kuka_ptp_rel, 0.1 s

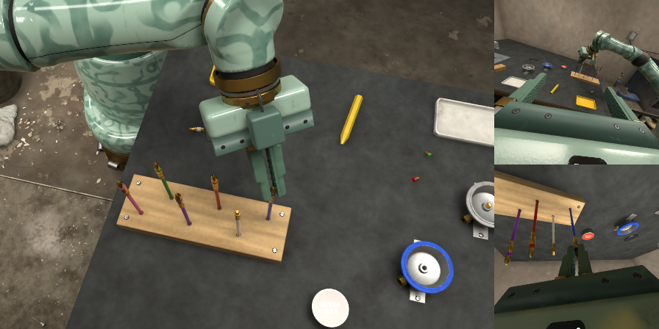R joints 137 15 -100 75 110 -101 108, 732 -103 140, 56 -18 -81, 31 95 1, 7. L joints -48 72 101 141 141 -35 173, 455 259 240, 67 -74 -10, -74 -67 6, 110. Torso joints 104. Camera 860 -239 627, -32 24 -92, 60 80 0

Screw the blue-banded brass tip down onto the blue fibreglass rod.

R: PTP_REL {A1 0.12, A2 -5.33, A3 -3.06, A4 -8.05, A5 5.25, A6 -5.00, A7 8.22}
R: GRIP(5.1)
